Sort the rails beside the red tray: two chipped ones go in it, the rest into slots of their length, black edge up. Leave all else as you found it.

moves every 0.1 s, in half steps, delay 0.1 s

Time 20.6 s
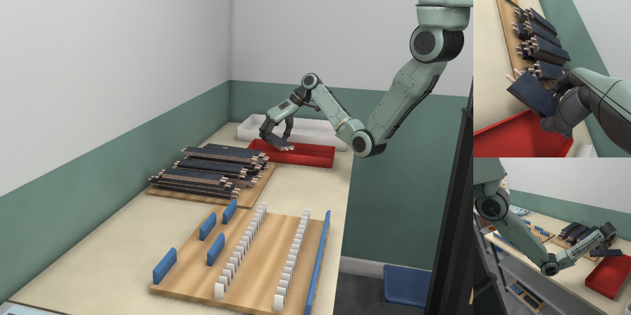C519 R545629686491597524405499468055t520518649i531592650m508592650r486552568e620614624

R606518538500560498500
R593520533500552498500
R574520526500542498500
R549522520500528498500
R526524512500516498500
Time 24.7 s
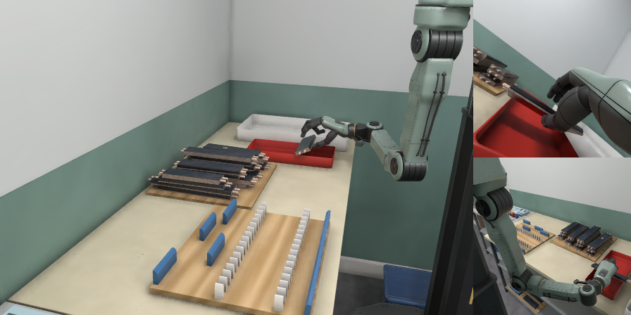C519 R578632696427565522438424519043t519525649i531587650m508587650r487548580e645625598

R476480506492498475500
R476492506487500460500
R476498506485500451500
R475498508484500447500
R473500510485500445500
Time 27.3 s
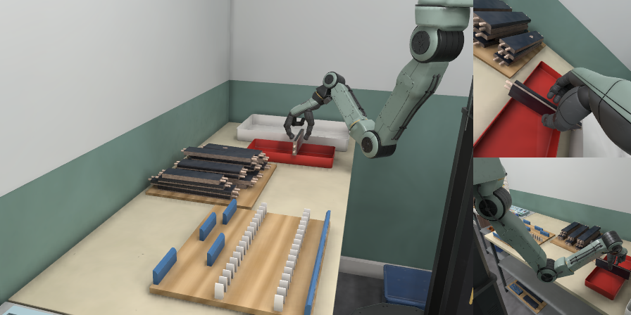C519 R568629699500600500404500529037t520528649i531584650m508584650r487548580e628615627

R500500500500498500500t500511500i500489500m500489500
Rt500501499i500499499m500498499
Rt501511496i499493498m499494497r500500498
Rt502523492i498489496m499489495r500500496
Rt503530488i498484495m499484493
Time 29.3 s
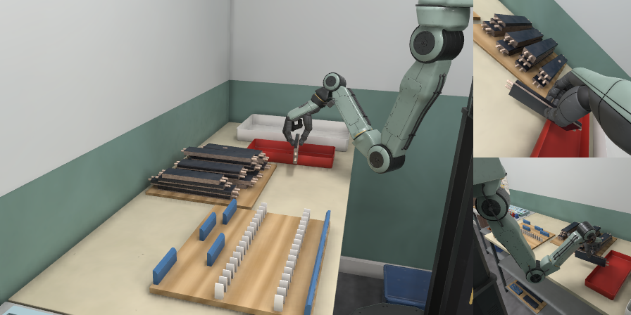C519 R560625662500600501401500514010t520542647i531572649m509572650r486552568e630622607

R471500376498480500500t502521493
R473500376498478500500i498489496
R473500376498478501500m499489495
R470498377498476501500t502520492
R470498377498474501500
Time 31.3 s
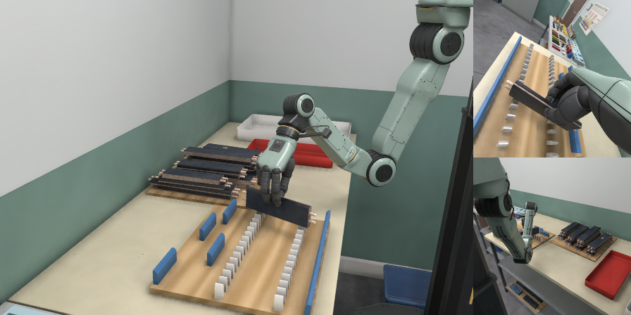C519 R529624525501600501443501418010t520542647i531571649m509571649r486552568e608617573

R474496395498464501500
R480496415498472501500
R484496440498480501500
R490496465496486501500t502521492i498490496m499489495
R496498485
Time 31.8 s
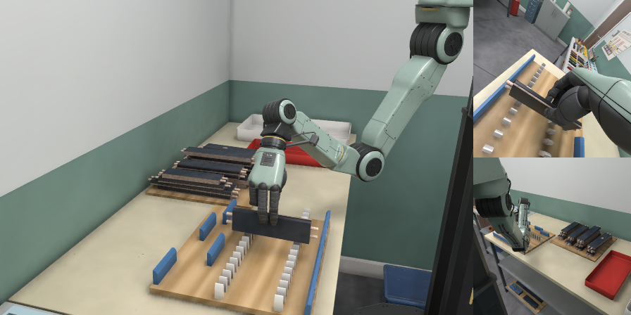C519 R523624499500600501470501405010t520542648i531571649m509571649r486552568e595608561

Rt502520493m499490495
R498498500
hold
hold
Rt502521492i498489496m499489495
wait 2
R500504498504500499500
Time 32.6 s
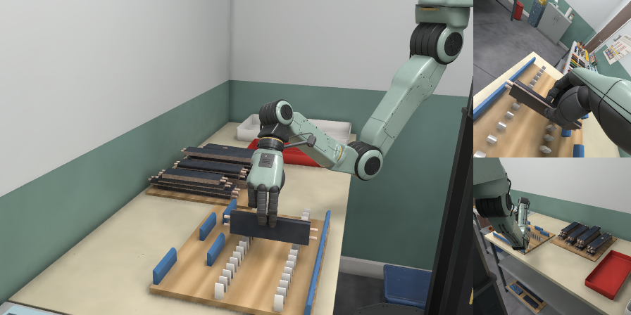C519 R522624497500600499472499404010t520542648i531571649m509571649r486552568e594607560

R501512494507500498500
R501522494
R500532500
R501536502
R501534502
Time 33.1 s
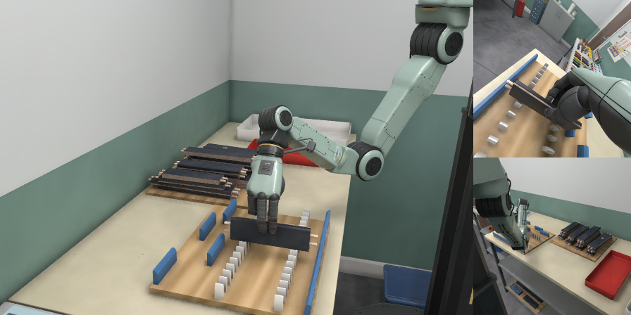C519 R522629496501600503472503404010t520542648i531571649m509571649r486552568e594608560

R500526500
R500518500
R500510500
R500506500
hold
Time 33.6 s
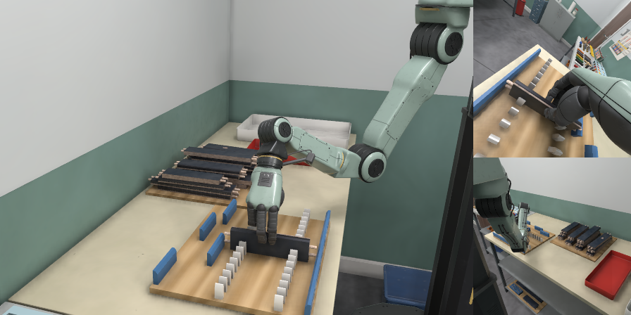C519 R522635496501600502472503404010t520542648i531571649m509571649r486552568e597609561

hold
hold
R500500500t501511497i499494498m499494498
R500502502t501500500i500499500m500499500
Rt500499500i500501500m500501500
R502500500
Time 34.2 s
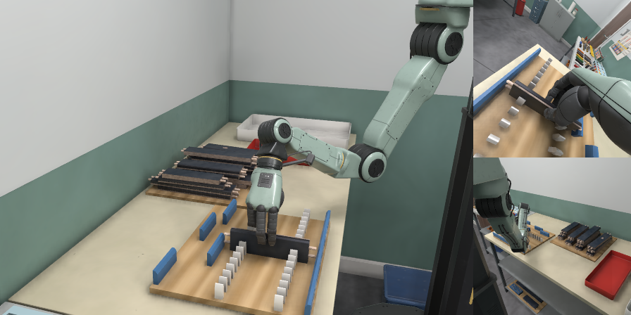C519 R522636496501600502472502404013t521540648i531572650m509572650r486552568e597609561

R502492500t500500499i500501500m500501500
R500482502i500501500m500501500
R494474509t500496500i500505500m500505500r500500501
R488472522t499490501i500509500m500510500r500498505
R477474542t499487501i500511500m500511500r501497508
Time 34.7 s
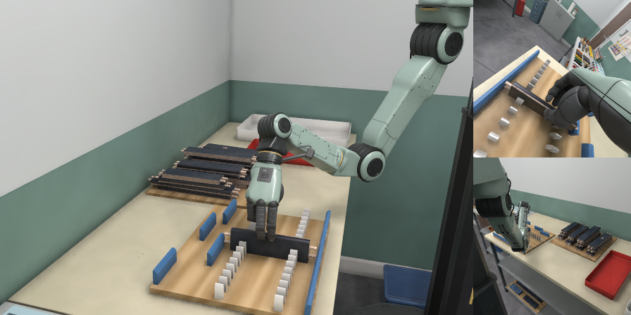C519 R521632498501600502472502404020t520538648i531576650m509576650r486552568e596609561

R468478562501500502500t499487501i500512500m499511500r501497508
R459484583t500488500i499511500m499511500r500499506
R455488598500500502500t500489500i499511500m500511500r500500504
R453492608501500502500t500488500i500511500m500511500
R453496610501500502500t500489500i500511500m500510500
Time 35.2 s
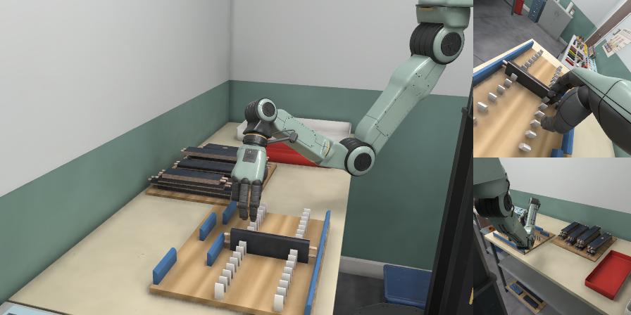C519 R511627519499600502472502404057t519518649i530594650m508595650r486549579e590607568

R454500612501500504500i500507500m500507500
R458500613
R460500612501500502500
R462500612501500504500
R466498613501500504500
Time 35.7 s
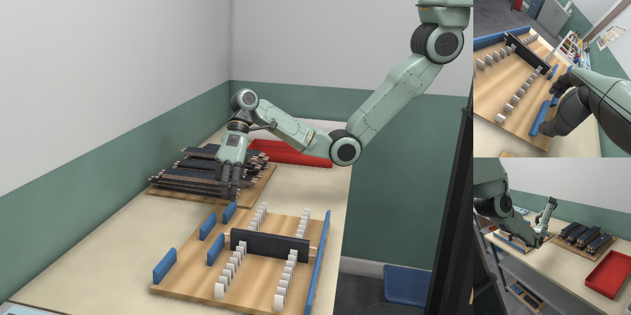C519 R500627547496600502472501404074t519509649i531603650m508603650r487549579e584604581

R468498616503500505500
R470498616
R474498615501500502500
R476496616501500504500
R477496618501500504500
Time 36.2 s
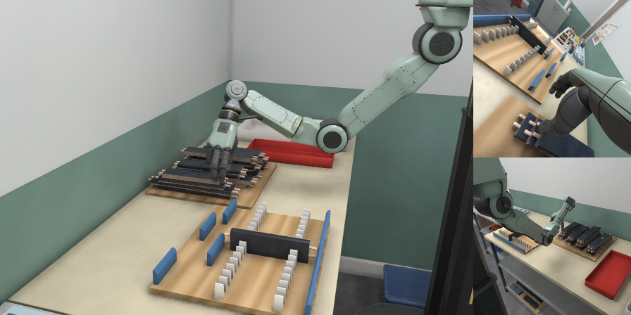C519 R491626583492600503473500404075t519509649i531603650m508603650r487549579e578599596

R482496617501500504500
R484496617503500505500
R486496618
R490496619501500502500
R492496617501500504500
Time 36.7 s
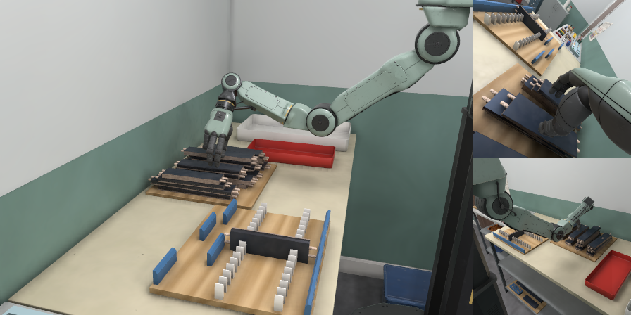C519 R486625616489599503473500404075t519509649i531603650m508603650r487549579e574590612

R495496612503500505500
R497494596503500505500
R500496578
R499498553
R501498531
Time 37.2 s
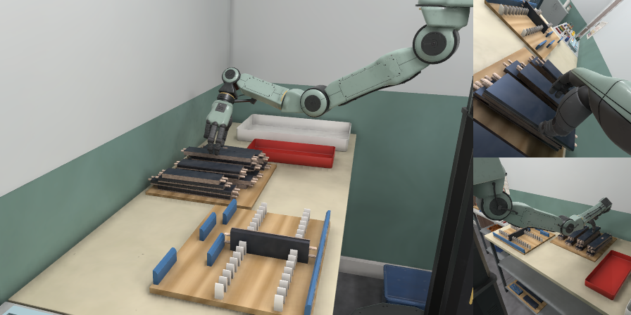C519 R485625643485599503473499404075t519509649i531603650m508603650r487549579e571577628

R501498513
hold
hold
R502518500500502502500t500504500i500498500m500498500
R505534503t500507500i500494500m500495500
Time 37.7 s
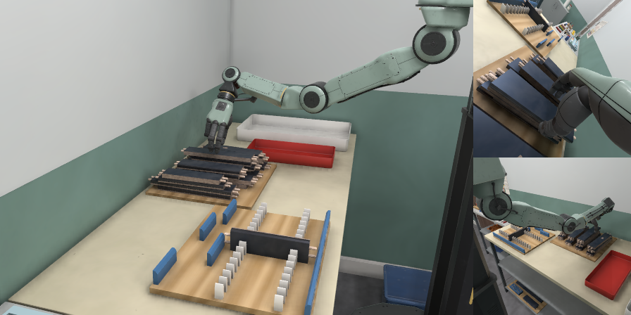C519 R485625646485599504473500404075t519509649i531603650m508603650r487549579e570575630

R505534503
R501522502t500505500i500495500m500495500
R500510500t500504500i500495500m500495500
R500502500i500495500m500495500
R500500500t500503500i500495500m500495500
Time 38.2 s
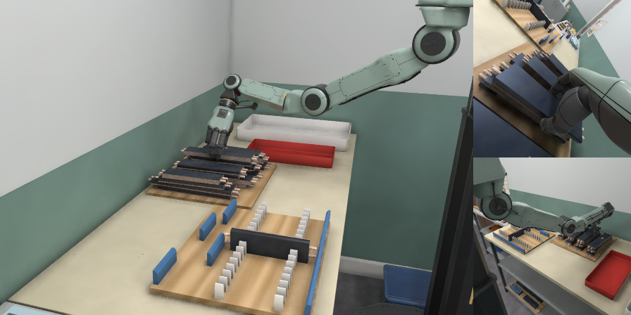C519 R486631646485599504472499404059t519518649i531595650m508596650r487549579e572577630

Rt500499500i500500501m500499500
Rt501507499i500498500m500498499r500500499
Rt501514498i499494499m500495498r500500496
Rt501519497i499491498m500492498
R500498500t501517498r500500496
R500492500t501518498i500490499m500491499r500500497
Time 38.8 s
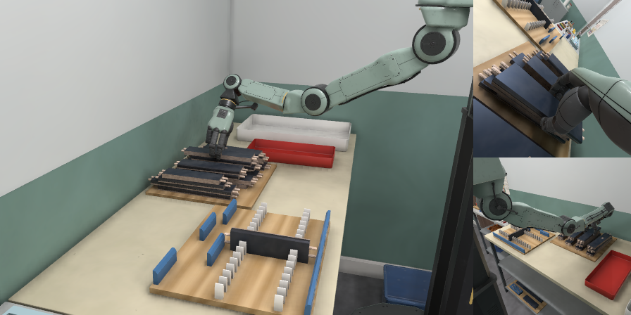C519 R486631646485599504472499404055t520519648i530593650m508594649r487549576e572577630

R502486500500502500500r500500497
R509484504500506500500r500501497
R520486511500510500500i499491499m499491498r500501497
R538490522500518500500
R555494530500526500500r500501497
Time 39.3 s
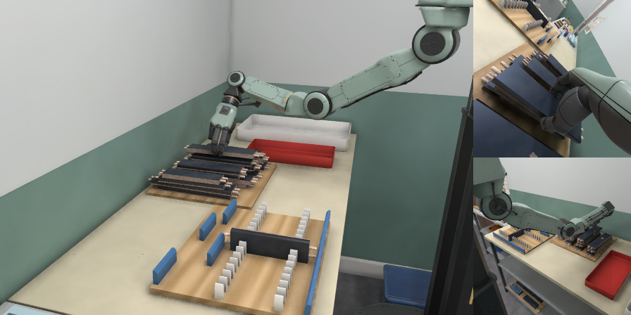C519 R488628647485599505468499405055t520519649i531593650m509593650r487550571e574580630

R570498535500534500500
R576498541500538500500
R584500545500542500500r500501499
R594502552500546498500
R602504556499550498500
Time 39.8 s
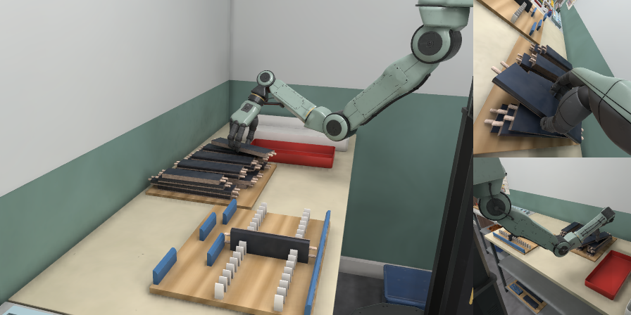C519 R510628659487599510435499424055t520519649i531593650m508593650r487551568e593599629

R601502558498550500500
R601502558500550500500
R601504558500552498500
R602506556500552498500
R601506558500550498500
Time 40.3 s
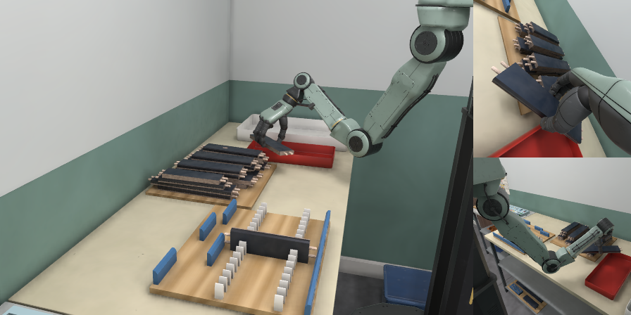C519 R539629675493599514407499464055t520519649i531593650m508593650r487552568e614612624

R601506560500550498500
R601508560500552498500
R596510554500548498500
R585512549502542499500
R568516541503534497500
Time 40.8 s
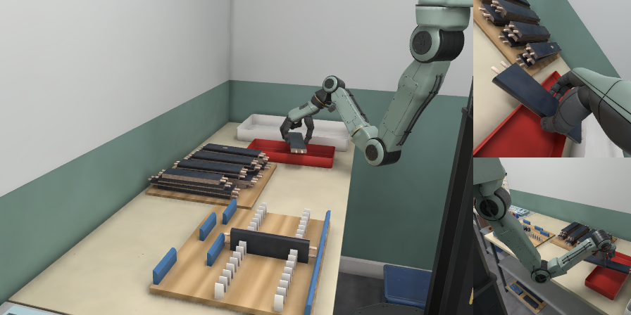C519 R567631691500599515401498511055t520519649i531593650m508593650r487552568e629618618

R546520530501524496500
R527522517500516498500
R512524509
R503522503
R500516500
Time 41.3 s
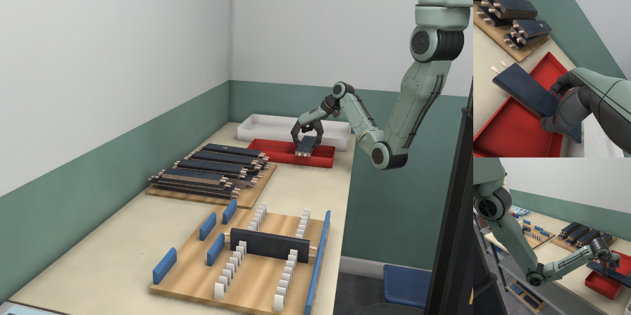C519 R577637696504599515404499528055t520519649i531593650m508593650r487552568e634620614

R498508500
hold
hold
hold
R500502498t500510499i499495499m500495499
Rt500501500i500499500m500499500
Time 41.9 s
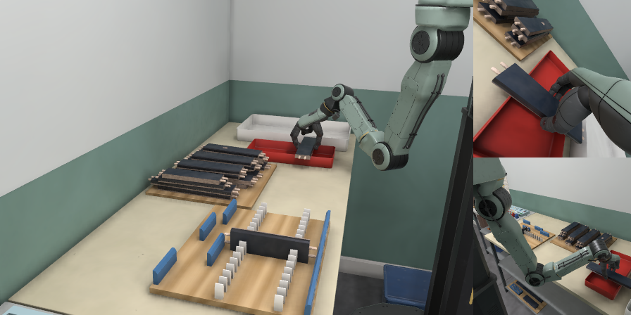C519 R576639696504599516404500528055t519519649i531593650m508593650r487552568e634621613

R500498500497500505500t500499500i500501500m500501500
R502496500493500511500
R506496501496500524500t501500500i500501500m500501500
R510496500499500537500t500499500i500501500m500501500
R515496497502498544500t500496500i500505500m500505500
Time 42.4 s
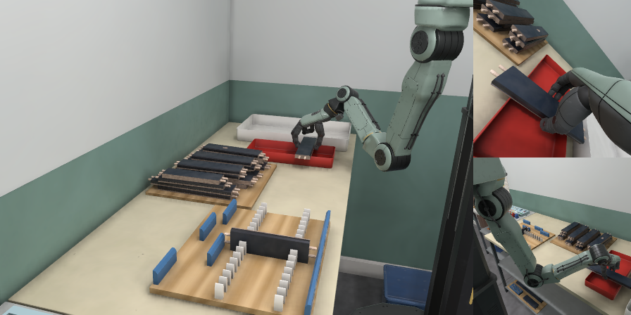C519 R577638696491599513405487528059t519517649i531595650m508595650r487552568e636621612

R517500496502498542500t500495500i500505500m500504500r500498505
R511502498502498527500t500497500i500503500r500497508
Rr500497508
Ri500499500r500499506
R500500500r500500504
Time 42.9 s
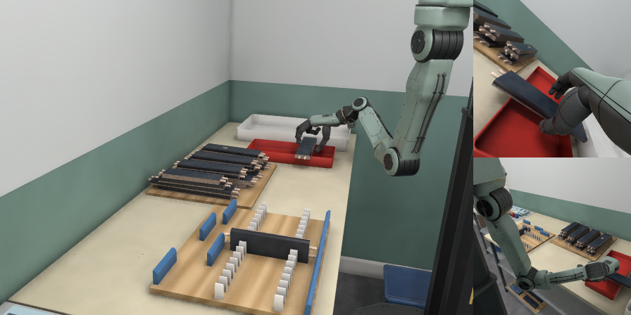C519 R578638696466593514410464526067t519513649i531599650m508599650r487548576e642623606

R502500499500500502500t500502500i500498500m500498500r500500503
R509502498500498516500t500506500i500495500m500495500r500500502
R515506497502496533500t500509500i500492500m500491500
R519510496507498541500t500511500i500490500m500490500
R518514494509500539500t500504500i500495500m500495500
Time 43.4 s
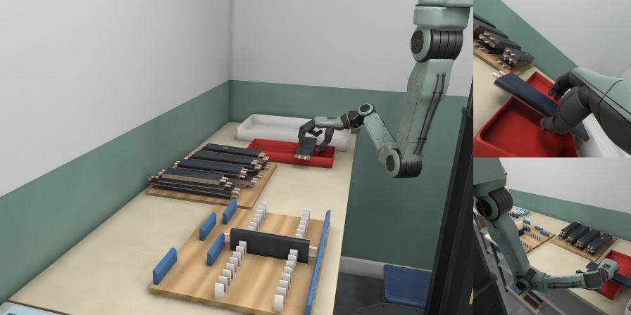C519 R580638696451586514417449524054t519520649i531593650m508592650r487548580e643624603

R512516495510500535500t500503500i500496500m500496500
R504516499509500531500t500500499
R496514501506500524500t501507499i500496499m500495499r500500498
R489510503504500517500t500501500i500499500m500499500r500501500
R487504503502500509500t500503500i500498500m500498500r500500499
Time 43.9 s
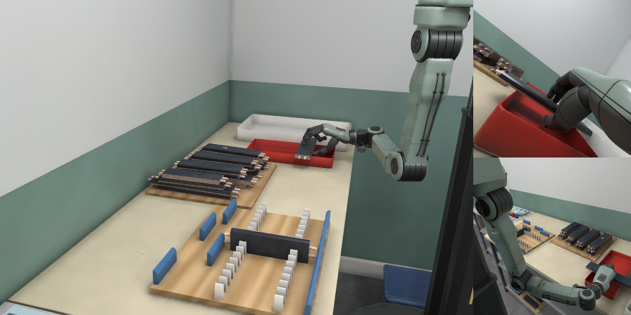C519 R580641695428567520436425518040t520527648i531586650m508585650r487548579e645625597

R489496503t499498500i500501500m500502500r500500501
R493478502t500499500i500501500
R496460501
R494452501
R491454502
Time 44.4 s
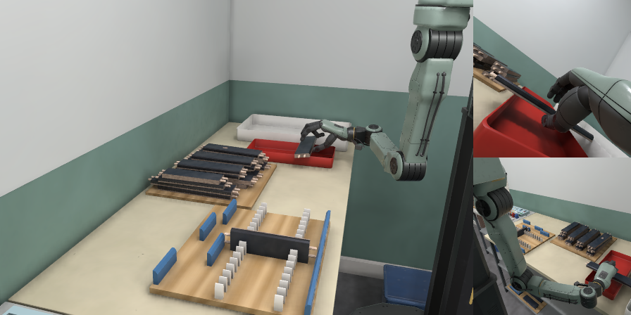C519 R578635696427565521438424518043t520525648i531587650m508587650r487548580e645625598

R485460504500500498500
R478468505498500491500
R476480506492500473500
R476490506490500458500
R476496506487500452500
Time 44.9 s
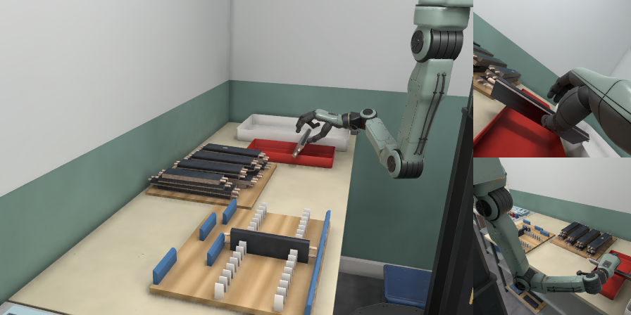C519 R573627697437576518427435521043t520525648i531587650m508587650r487548580e644624602

R476500506484500447500
R473502508485500445500
R471502509485500443500
R469502509483500442500
R475500508488500456500
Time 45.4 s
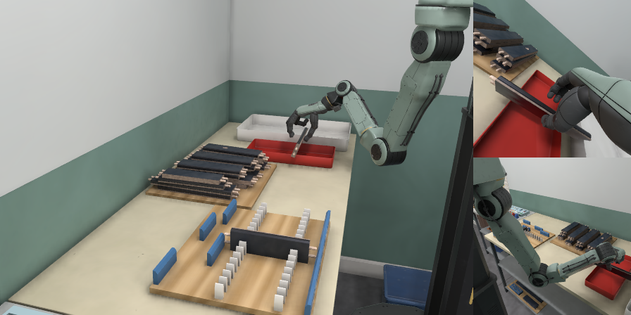C519 R567629699484599504405483527043t520525648i531587650m508587650r487548580e634619619

R485500504495500476500
R496500501498500491500
hold
hold
hold
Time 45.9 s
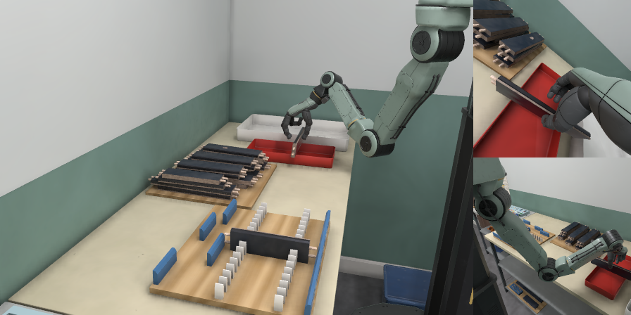C519 R565629700501600500404501528042t520525648i531587650m508587650r487548580e626614628

hold
hold
hold
hold
hold
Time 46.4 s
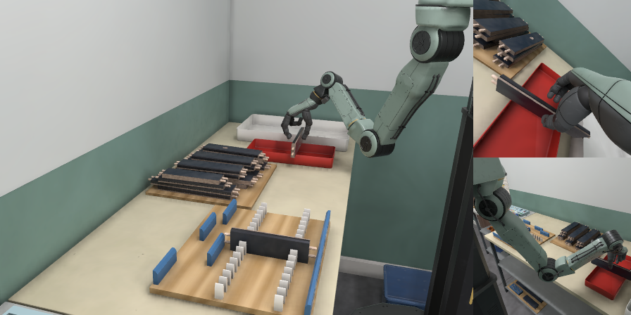C519 R565629700500600500404500528042t520525648i531587650m508587650r487548580e627614628

hold
hold
R507498498i500499500m500499500
R512498495t500504500i500496500m500496500
R509500496t500508500i500492500m500493500
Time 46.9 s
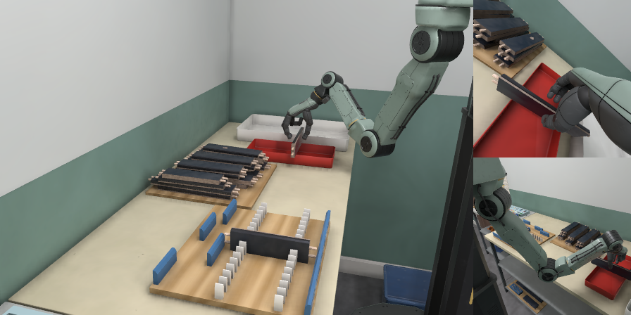C519 R566629700500600500404500528042t520525648i531587650m508587650r487548580e627614628

Rt500510500i500490500m500490500
Rt500510500i500489500m500489500
Rt500510500i500490500m500489500
Rt500508500i500495500m500495500
Rt500502500i500496500m500496500
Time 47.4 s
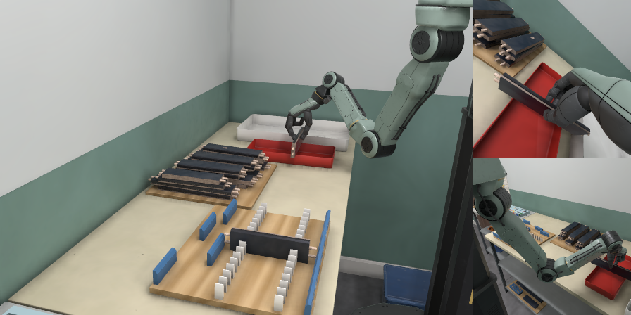C519 R567629699500600500404500528014t520539649i531572650m508572650r487548580e627614627

Rt501508497i499495498m500495498r500500499
Rt502519493i498489496m499490495r500500496
Rt502523491i498489495m499489494
R500498500t502521492i498490496m499490495r500500496
R500492500i498488496m499489495r500500497
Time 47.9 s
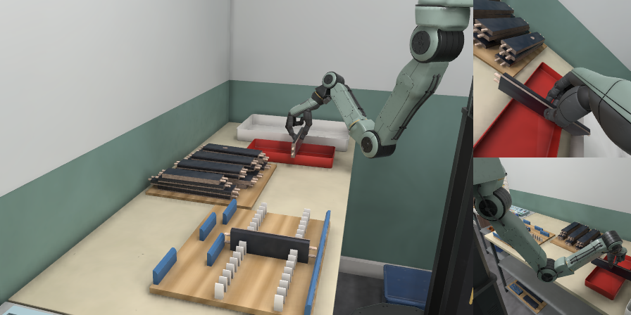C519 R567629699500600500404500528010t520541648i531570650m508570649r487549576e627614627

R500486498t502522492r500500497
R497484487502496500500r500501497
R494486472501492502500
R488488448501488502500t502521493r500501497
R481488425501482504500
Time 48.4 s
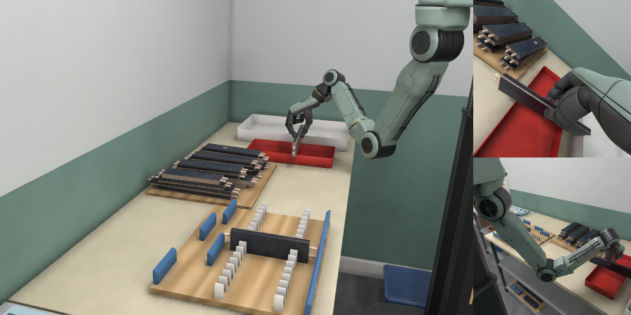C519 R566626695499600501403499524010t520541648i531570650m508570649r487549572e627615627

R477490402501474504500t502520493i498489496r500501497
R472492386501470504500m500490496
R470492377501468504500t502519494r500501498
R471492376501468504500r500501499
R471494376501468504500i498490497
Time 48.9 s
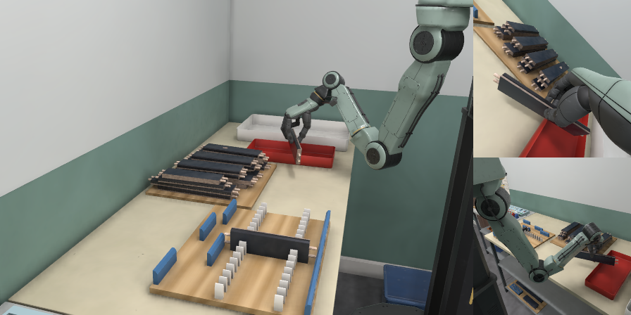C519 R559624669495600503400495501011t520540648i531570650m508570650r487551568e628620614

R469494375501468504500t502518494m499491496
R469492375501468504500
R470492377501468504500t502517495i498491497m499492496
R470494377501468502500
R469494375502468500500t501516495i499491497
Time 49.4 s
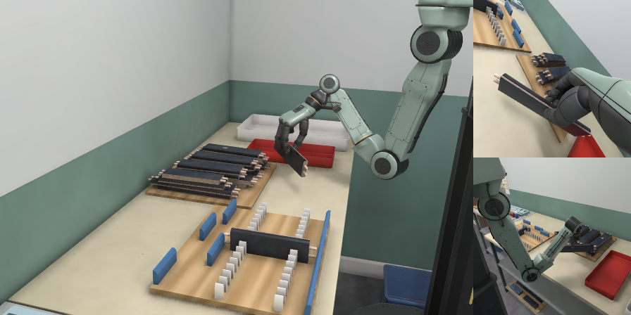C519 R551622635491599504405492471011t520540648i530570650m508570650r487551568e630623601

R469496375500468500500
R468498377500468500500
R468500377500468500500i498492497m500493497
R468500377500468498500t501515495
R466502377500468498500
